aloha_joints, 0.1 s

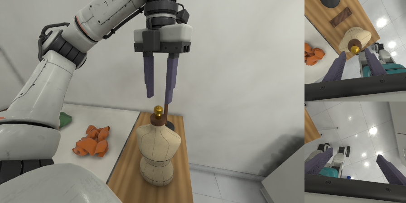R joints -15 130 44 111 134 -95 44, 344 -276 375, 0 0 -100, 0 -100 0, 128. L joints 130 46 -86 99 -53 115 -114, 359 216 427, -1 -2 -100, 4 -100 2, 54. Torso joints 371. Base. Head 40 30. Camera 139 58 564, 66 56 -50, 64 -77 0
[2.261, 0.800, -1.493, 1.727, -0.933, 2.010, -1.993, 0.43, -0.267, 2.265, 0.771, 1.929, 2.340, -1.660, 0.763, 1.00, 0.371, 0.000, 0.000, 0.000, 0.697, 0.526]

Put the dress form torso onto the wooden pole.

[2.299, 0.864, -1.605, 1.666, -0.863, 1.956, -1.997, 0.71, -0.268, 2.268, 0.772, 1.928, 2.341, -1.660, 0.763, 1.00, 0.370, 0.000, 0.000, 0.000, 0.699, 0.526]
